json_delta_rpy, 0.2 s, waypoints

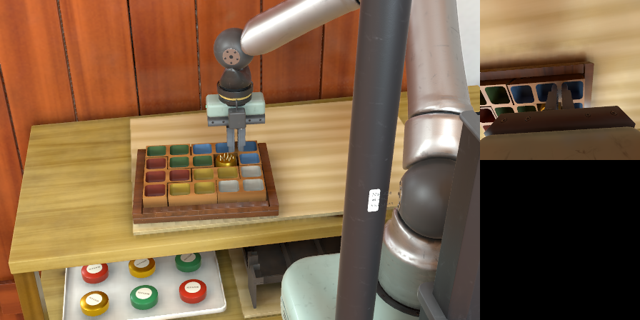R 459 233 863, 0 0 -100, -7 -100 0, 7. Camera -737 407 1622, 83 -13 -54, -16 -99 -1

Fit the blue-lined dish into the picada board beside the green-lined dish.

{"arm": {"grip": 0.33}}
